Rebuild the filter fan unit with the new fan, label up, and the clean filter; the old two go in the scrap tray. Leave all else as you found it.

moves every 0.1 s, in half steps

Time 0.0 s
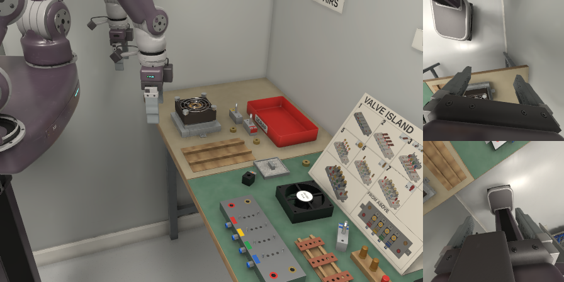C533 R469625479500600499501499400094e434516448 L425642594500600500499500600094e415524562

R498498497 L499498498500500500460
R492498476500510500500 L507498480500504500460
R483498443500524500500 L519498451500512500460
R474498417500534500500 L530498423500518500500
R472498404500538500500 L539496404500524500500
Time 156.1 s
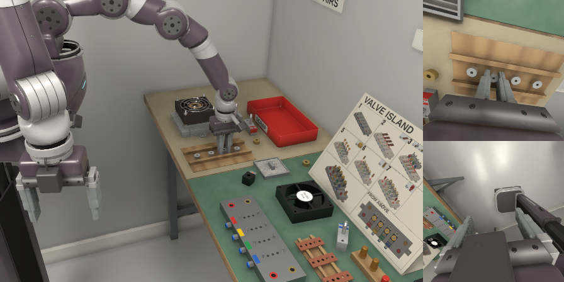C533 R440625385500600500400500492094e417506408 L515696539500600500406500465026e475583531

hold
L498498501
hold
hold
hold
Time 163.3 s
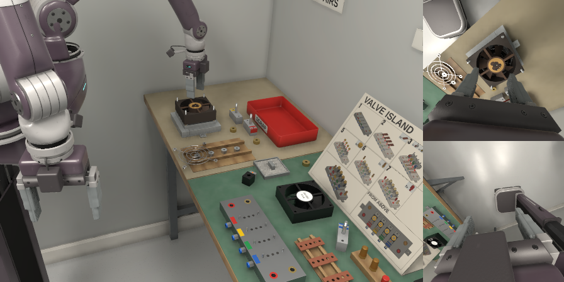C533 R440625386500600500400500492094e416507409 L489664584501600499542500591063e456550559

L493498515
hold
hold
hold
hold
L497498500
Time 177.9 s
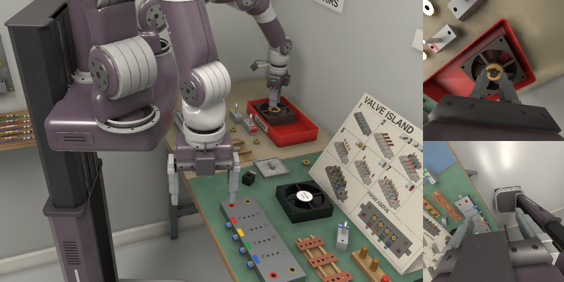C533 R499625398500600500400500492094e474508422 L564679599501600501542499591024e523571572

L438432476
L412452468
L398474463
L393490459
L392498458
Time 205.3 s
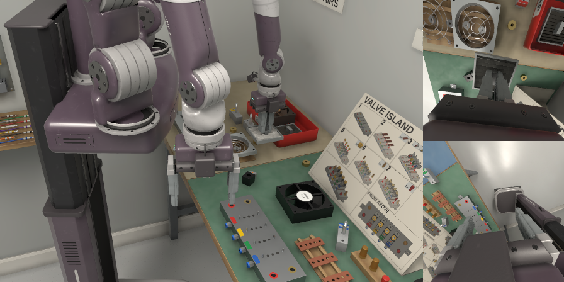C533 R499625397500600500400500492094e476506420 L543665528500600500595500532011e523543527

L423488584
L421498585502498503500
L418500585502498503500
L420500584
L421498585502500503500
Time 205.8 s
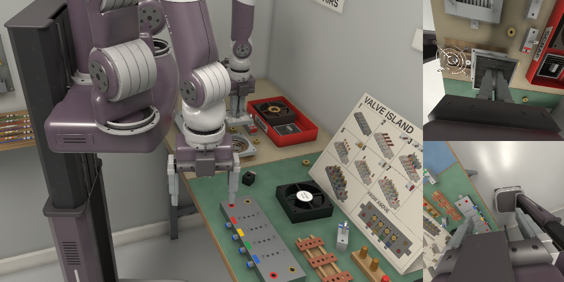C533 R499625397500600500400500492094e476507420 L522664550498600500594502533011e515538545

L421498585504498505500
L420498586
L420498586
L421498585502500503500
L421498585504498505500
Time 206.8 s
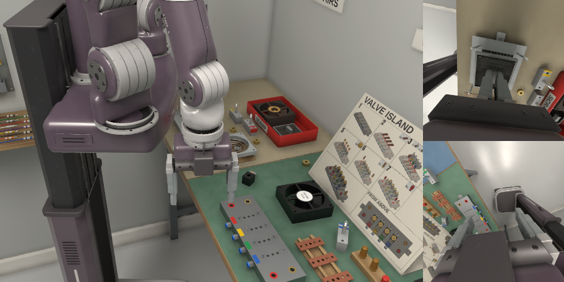C533 R499625398500600500400500492094e476506420 L489676585494600502594505534011e486548574

L502564499501500502500
L500542500
L500522500
L500508500
hold
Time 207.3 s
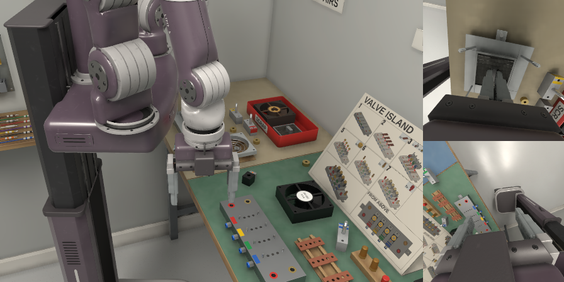C533 R499625398500600500400500492094e476506420 L489684585493600503594505535008e487559574

hold
hold
hold
L500498500500500500520
hold
L499500498
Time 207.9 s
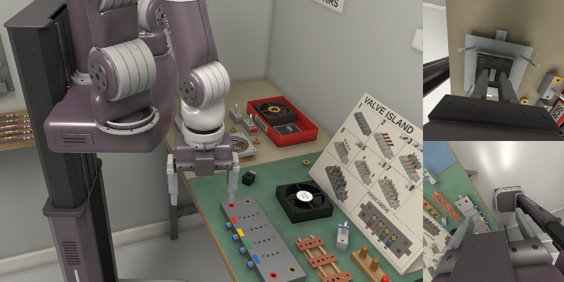C533 R499625398500600500400500492094e476506420 L489684585493600503594505535028e487558573

hold
hold
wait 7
L496502498497500492500
L495508496495500486500
L497512500496500491500
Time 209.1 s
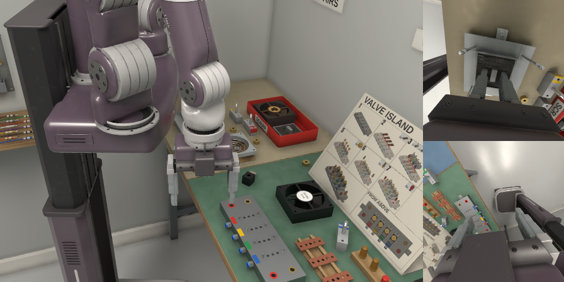C533 R499625397500600500400500492094e476506420 L488686585499600500594501535028e485559576

L497516500498500497500
hold
L499502498
hold
hold
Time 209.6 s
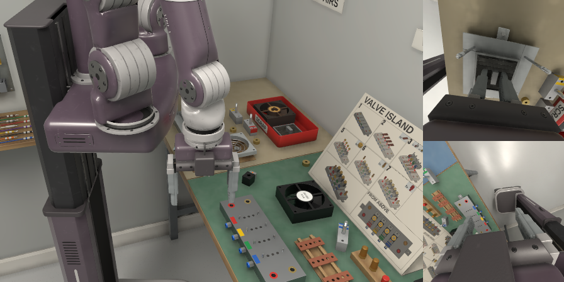C533 R499625397500600500400500492094e476506420 L488688585500600500594500535028e484561577

hold
L500498500500500500481
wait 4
L500500500500500500497
L500500500500500500506
hold
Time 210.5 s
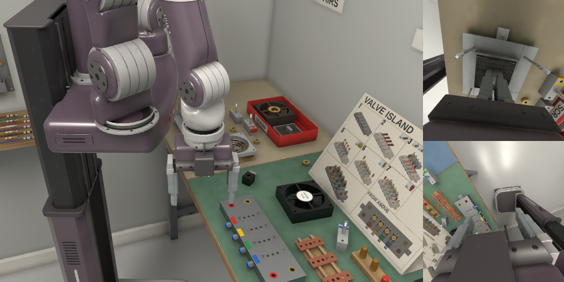C533 R499625397500600500400500492094e476506420 L488688585500600500594500535011e484561578

hold
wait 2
L503486498505500506500
L506476495507500512500
L505482494504500509500
hold
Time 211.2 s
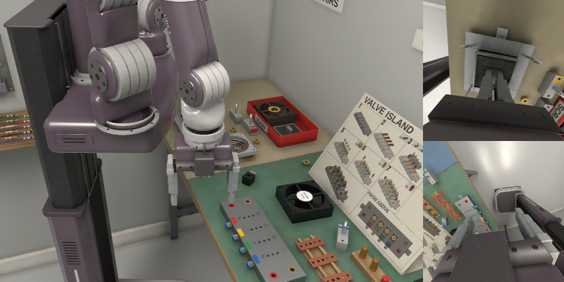C533 R499625397500600500400500492094e476506420 L489684584494600503594505535011e486559572

hold
hold
L498498501
hold
hold
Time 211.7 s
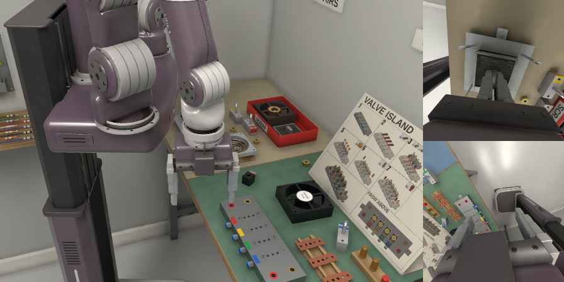C533 R499625398500600500400500492094e476506420 L489684584494600503594505535011e486559573

hold
L500502500500502500500
L500506503
L500506503
L500504500
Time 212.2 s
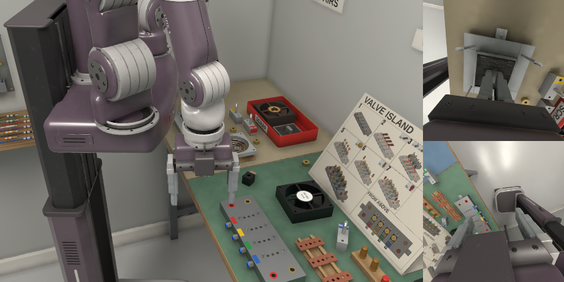C533 R499625398500600500400500492094e476506420 L489686585494600503594505534011e487560573

L502502499
L503500498
hold
L503500498
L500502497499500496500
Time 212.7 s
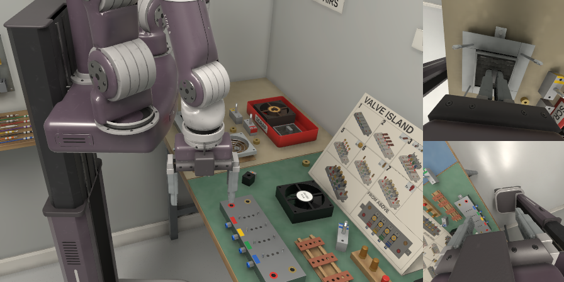C533 R499625398500600500400500492094e476506420 L490686585494600503594505534011e487560573

L499502498497500492500
L497504500497502492500
L497506500497500492500
L497508500
L497508500
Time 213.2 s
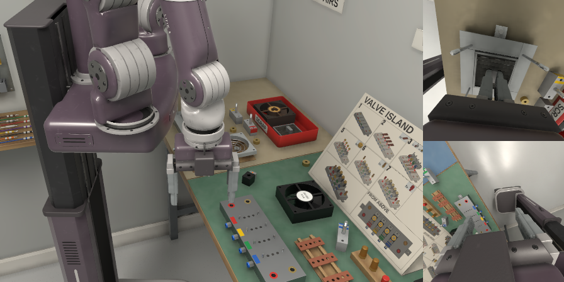C533 R499625398500600500400500492094e476506420 L490688585500600500594500534011e485562576

L500508500
L500504500
hold
L497500500
hold
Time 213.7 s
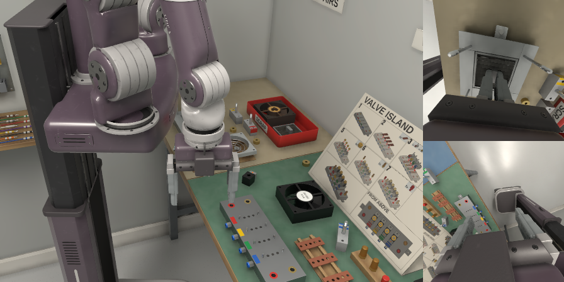C533 R499625397500600500400500492094e476506420 L489689585500600501594500534011e485563576

hold
hold
L500500500500500500517
hold
hold
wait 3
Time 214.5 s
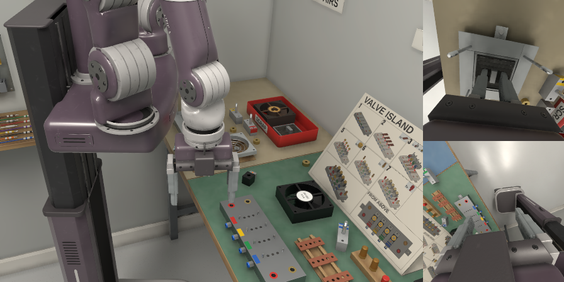C533 R499625398500600500400500492094e476506420 L490689585500600501594500534028e485563576

L499488498
L499476498
L500460500
L504444495498500501496
L522430479
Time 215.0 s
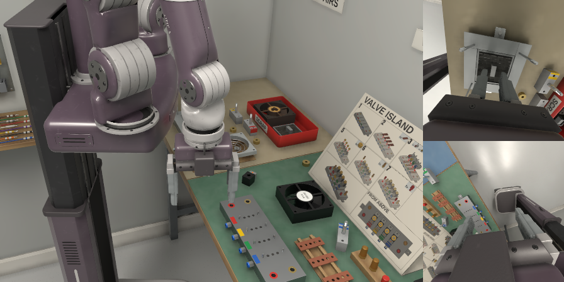C533 R499625398500600500400500492094e476506420 L490681585500600501594500534026e485555576

L543426461
L565448443499500498500
L579478429
L586494424
L586500424
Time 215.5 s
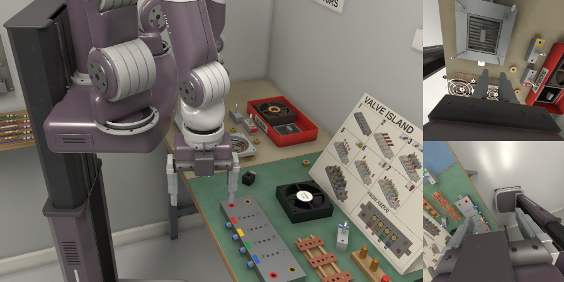C533 R499625397500600500400500492094e476506420 L508669569500600501594500534024e501543563

L585502423
L583504424
L582514425499498498500
L576530432
L558548447
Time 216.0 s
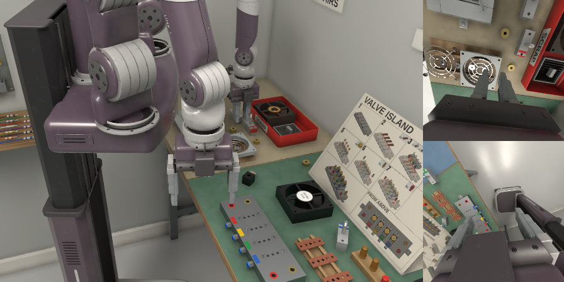C533 R499625397500600500400500492094e476506420 L531673550499600501594500535024e521547547

L537556466
L517546483
L504530495
L497514500
hold
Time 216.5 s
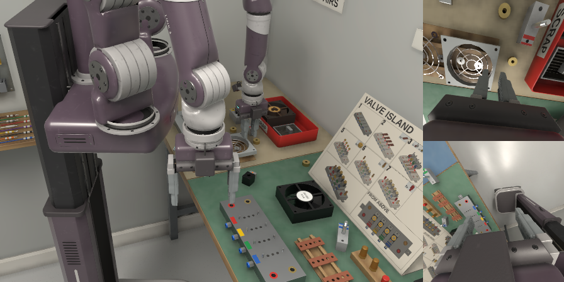C533 R499625397500600500400500492094e476506420 L536683545500600501594500535024e526557543

hold
hold
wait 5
L498498501
hold
hold
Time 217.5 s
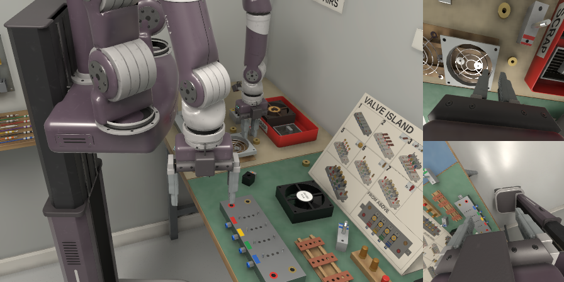C533 R499625397500600500400500492094e476506420 L536683545500600501594500535024e526557543

L497514502
L497528502
L496530501
L497524500
L500516500
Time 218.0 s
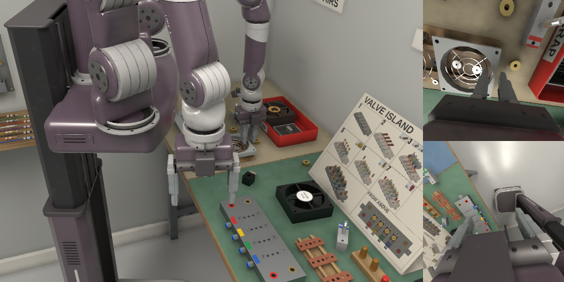C533 R499625397500600500400500492094e476506420 L536690546500600501594500535024e526563543

L500510500
L497504500
hold
hold
hold
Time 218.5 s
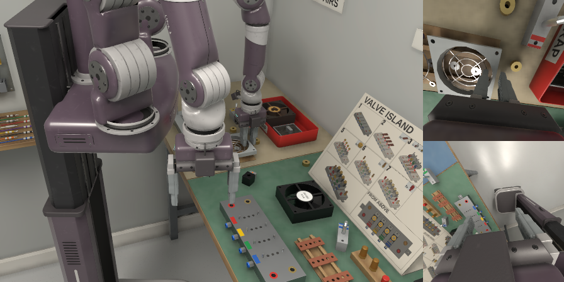C533 R499625397500600500400500492094e476506420 L536691546500600501594500535024e526565543

L498498501500500500476
hold
hold
hold
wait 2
L497482500
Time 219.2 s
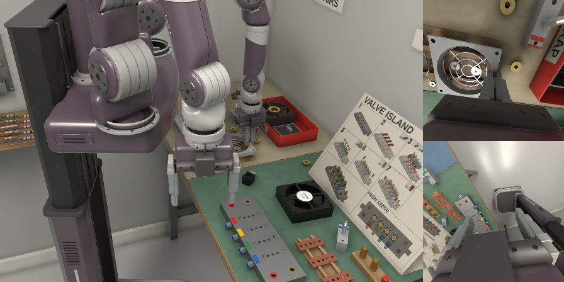C533 R499625397500600500400500492094e476506420 L536691546500600501594500535007e526565544

L498460501
L493430508
L481408519
L464418542498500501500
L445440567
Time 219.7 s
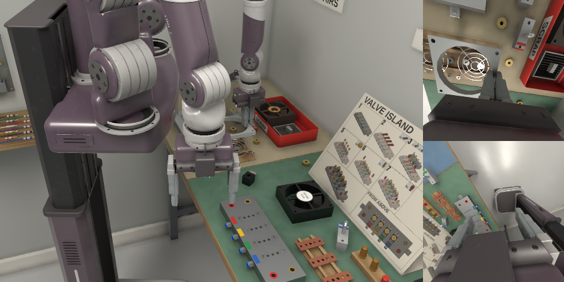C533 R499625397500600500400500492094e476506420 L532673550501600500594499535007e523547548

L436468585
L430488591
L430496594
L432498593
L432498593
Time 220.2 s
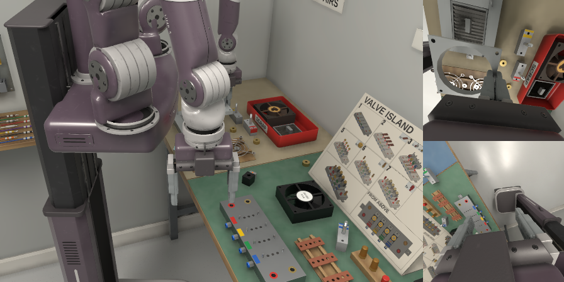C533 R499625398500600500400500492094e476507420 L514669574501600499594500535007e508542570

L434500589
L447504569
L463508547
L482504526
hold
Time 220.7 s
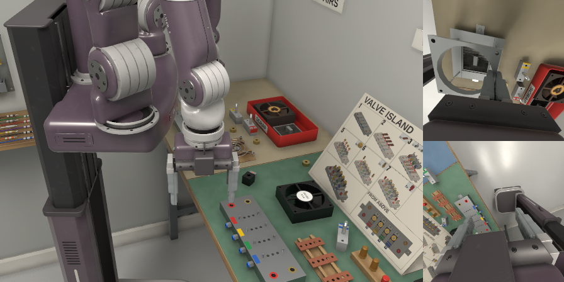C533 R499625398500600500400500492094e476506420 L502670590500600499594500535007e497544583

L500498500
hold
hold
hold
hold
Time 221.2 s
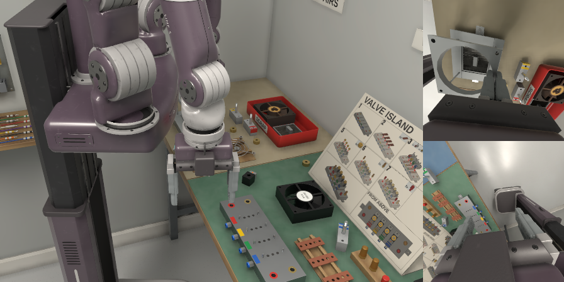C533 R499625398500600500400500492094e476506420 L502670590500600500594500535007e497544583

hold
hold
L499498496
hold
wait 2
L499502498
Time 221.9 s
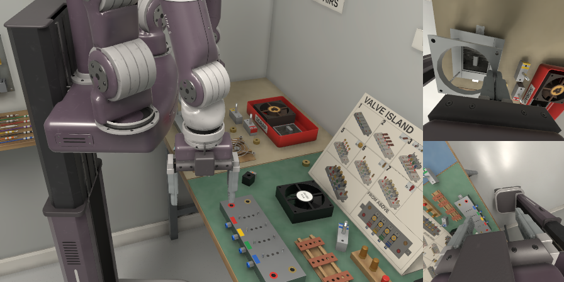C533 R499625398500600500400500492094e476506420 L502670590500600500594500535007e497544583

L500504497500498500500
L500508497
L499510498
L499512498
L498512497
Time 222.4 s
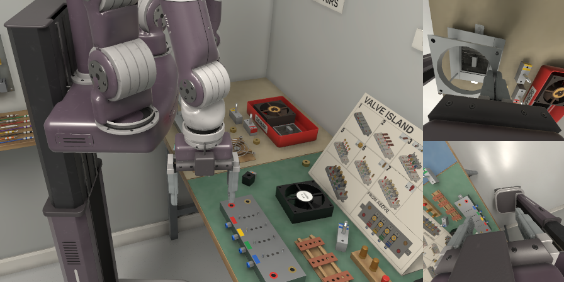C533 R499625398500600500400500492094e476506420 L503673590500600500593500536007e497547583

hold
hold
hold
L499510498
L499524498
L499538498
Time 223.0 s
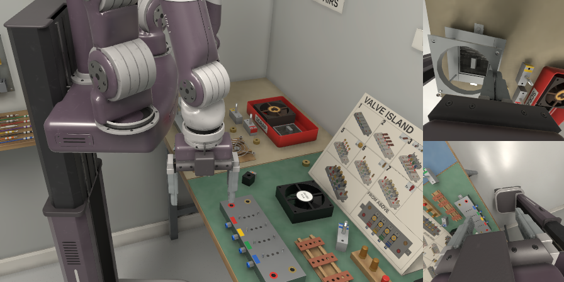C533 R499625398500600500400500492094e476506420 L503677590500600500593500536007e498550583

L499548498
L499550498
L499544498
L499530498
L499516498
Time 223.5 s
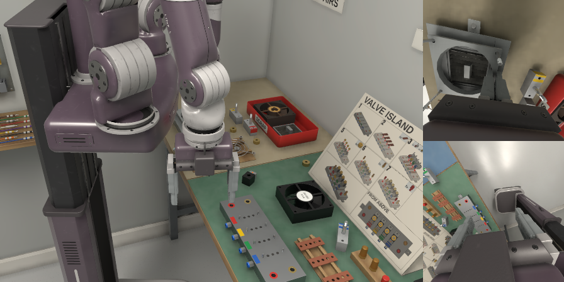C533 R499625398500600500400500492094e476506420 L503689590500600500593500536007e497563583

L499506498
L498502497500500500517
hold
hold
hold
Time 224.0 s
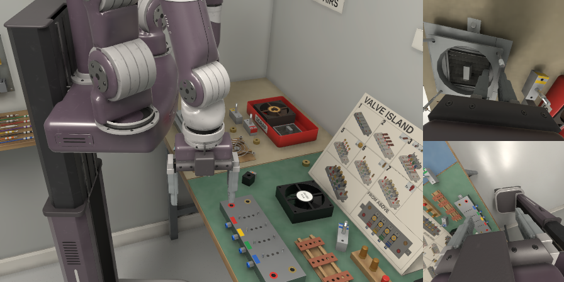C533 R499625398500600500400500492094e476507420 L502690590500600500593500536024e497564583

L500498500
hold
hold
L500486500
L499472498
L499456498
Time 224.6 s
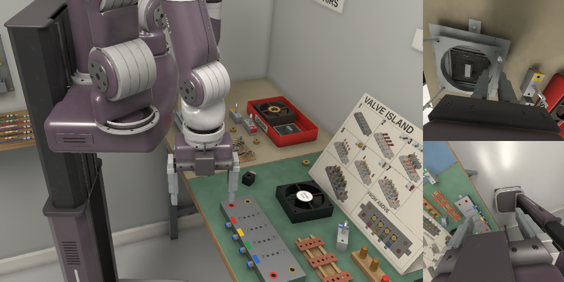C533 R499625398500600500400500492094e476506420 L503686590500600500593500536024e497561582

L501440494500498500500
L514428475500488500500
L530426450500476500500
L546448427500470500500
L555476410498470501500
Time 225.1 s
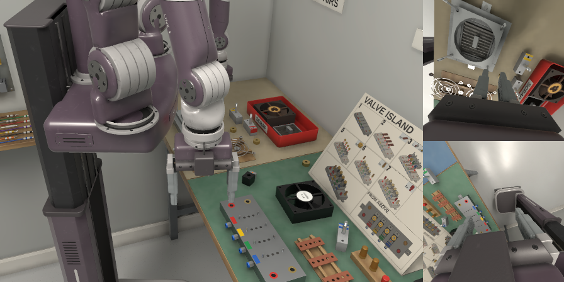C533 R499625398500600500400500492094e476506420 L511670578500600501585500552024e502544573

L559494402497470500500
L561500401499470498500
L559500402499470498500
L557502401497470500500
L558506403497470500500
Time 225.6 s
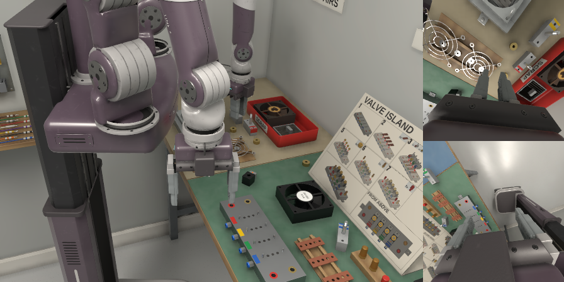C533 R499625397500600500400500492094e476506420 L528669552499600501567500574024e517543550

L556514404499470498500
L549536412498470497500
L542558425498470497500
Re502500499 L524572452499472498500e532572462
Re503500498 L509574478499478498500e511574482
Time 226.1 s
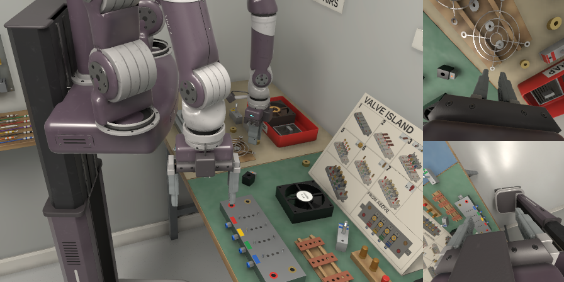C533 R499625397500600500400500492094e476506420 L540683533499600500545500590024e528555533

L500546493499488498500
L496514498
hold
hold
hold
